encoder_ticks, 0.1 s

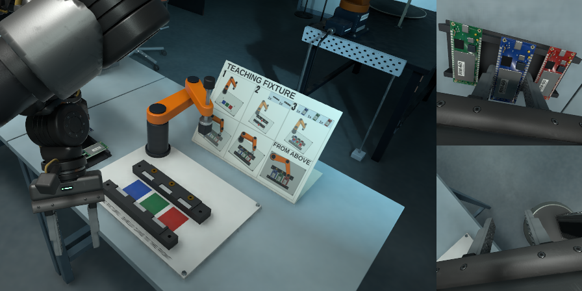R joints 121 -7 -116 137 -68 25 136, 307 -164 219, -3 -50 -87, -100 6 0, 50. L joints 90 66 -122 127 -63 -19 -6, 339 404 40, 0 0 -100, -45 89 0, 44. Torso joints 820. Base. Camera 338 -586 758, 36 70 -62, 92 -39 10
3428,1970,729,3611,1273,2331,3601,50,3076,2794,657,3497,1326,1837,1980,44,820,0,0,2048

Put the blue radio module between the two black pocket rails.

3428,1969,729,3610,1273,2331,3600,50,3093,2798,663,3508,1307,1850,1991,32,820,0,0,2048
